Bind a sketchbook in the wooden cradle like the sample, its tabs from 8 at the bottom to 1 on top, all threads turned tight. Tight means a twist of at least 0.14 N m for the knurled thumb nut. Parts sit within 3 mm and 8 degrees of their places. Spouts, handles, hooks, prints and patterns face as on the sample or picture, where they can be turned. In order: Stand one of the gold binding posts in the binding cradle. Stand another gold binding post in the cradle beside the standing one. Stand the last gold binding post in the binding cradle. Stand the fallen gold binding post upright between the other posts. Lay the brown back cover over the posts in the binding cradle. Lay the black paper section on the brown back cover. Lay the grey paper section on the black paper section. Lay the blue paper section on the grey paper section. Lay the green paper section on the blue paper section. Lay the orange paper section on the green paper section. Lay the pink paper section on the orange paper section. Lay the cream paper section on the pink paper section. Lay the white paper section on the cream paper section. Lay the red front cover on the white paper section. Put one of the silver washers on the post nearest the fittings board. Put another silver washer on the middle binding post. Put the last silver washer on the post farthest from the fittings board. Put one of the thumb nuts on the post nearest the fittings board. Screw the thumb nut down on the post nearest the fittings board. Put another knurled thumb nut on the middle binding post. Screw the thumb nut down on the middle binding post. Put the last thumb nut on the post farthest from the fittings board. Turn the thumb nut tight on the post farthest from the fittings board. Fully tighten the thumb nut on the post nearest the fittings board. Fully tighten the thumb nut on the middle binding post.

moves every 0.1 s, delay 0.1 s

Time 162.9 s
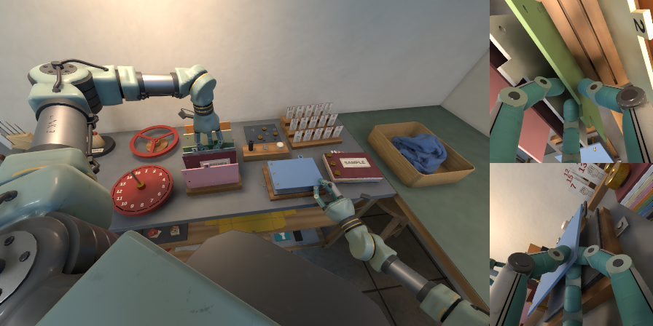C550 R571644347467497594494600501000t500492646i505505645m495506646e613614232 L469622374500600500484500599018t500517647i515491647m486492646e412548335 E528548

hold
hold
hold
R500498498 Lt500494500i496502500m504502500
R501498497
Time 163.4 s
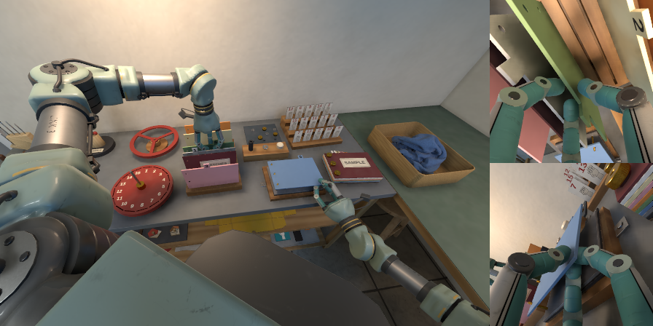C550 R571644347467497594494600501000t500492646i505505645m495506646e613614232 L470622374500600500484500599018t500517647i515491647m486492646e412548335 E528548

R501499498 Lt500494499i496503500m504503500
R501499500 Lt500494500i496503500m504503500
R499498502 Lt500499500i495503500m504503500
Li500500499m505503500
R498498499 Lt500500499m506504499
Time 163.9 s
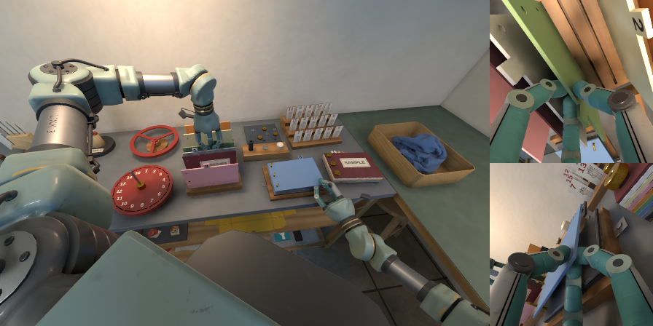C550 R571644347467497594494600501000t500492646i505505645m496506645e613614233 L470622374500600500484500599007t500512648i510494647m491494648e412548335 E528548

R499498496 Lt500497499i499501499m504503499
R499499497500500498500 Lt500486493i485509492m514509490
R500498499501500495500 Lt500476485i473516480m525516478
R500498500501500493500 Lt500469478i467520470m532520467
R500498500501499493500 Lm530520470
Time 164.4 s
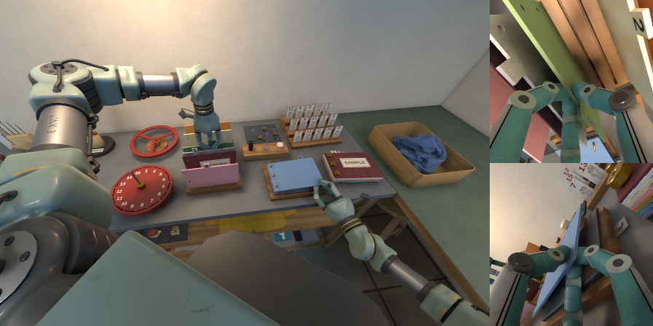C550 R571644347467498594497600501000t500492646i505505645m496506645e613614232 L470622374500600500484500599000t500509647i506495645m495495646e412548335 E528548

R500498499501500494500 L500498499t500471480
R500498499501500495500 Lt500472480m530519470
hold
hold
R500499498
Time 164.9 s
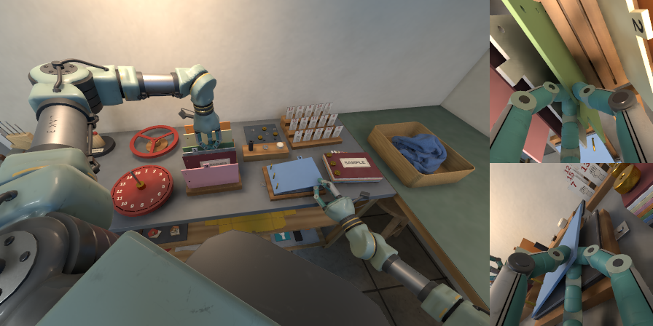C550 R571644347467499594505600502000t500492646i505505645m496506645e613614232 L470622374500600500484500599000t500509646i505495645m495495646e412548335 E528548

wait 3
Rm530479469
hold
R499499498
hold
Rt500527481
R500499499m531480469
hold
hold
R501499499497500499500t500515492i483489488m518488487 L500494498
R502498499493500497500t500499500i499500500m501500500 L501488498
R505498498490500496500t500499500i501501500m499501500 L503481499
